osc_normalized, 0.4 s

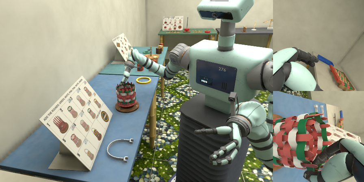R 252 -538 148, 40 -35 -85, 67 74 1, 24, tips 19 25 105, 17 51 104, 3 73 105. L 503 199 295, 80 -58 -15, -58 -81 -3, 81, tips 13 10 103, 18 -89 104, 3 -89 105. Base. Camera 856 366 641, -56 -69 -46, -76 64 -5

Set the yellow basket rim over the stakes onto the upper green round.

[0.000, 0.000, 0.000, 0.000, 0.000, 0.000, 0.19, -0.007, -0.033, -0.001, 0.000, 0.026, 0.000, 0.000, 0.000, 0.000, 0.000, 0.000, 0.000, 0.000, 0.000, 0.000, -1.00, 0.000, 0.000, 0.000, 0.000, 0.000, 0.000, 0.000, 0.000, 0.000, 0.000, 0.000, 0.000]
